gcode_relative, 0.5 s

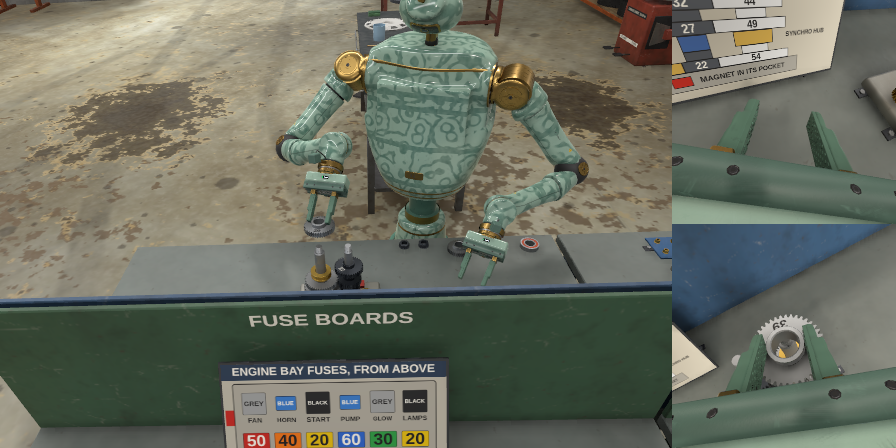R 531 -145 285, 81 9 -58, 10 -99 -3, 39. L 424 249 108, 81 -14 -57, -15 -99 2, 52. Base. Camera 1419 330 1018, -72 -35 -60, -40 92 -5

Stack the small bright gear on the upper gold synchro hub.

T1 G91 G1 X21.2 Y6.4 Z-14.1 A-0.2 B-0.1 C0.0 S0.0
T2 G91 G1 X-36.2 Y112.2 Z-34.3 A-0.2 B0.0 C15.3 S51.8
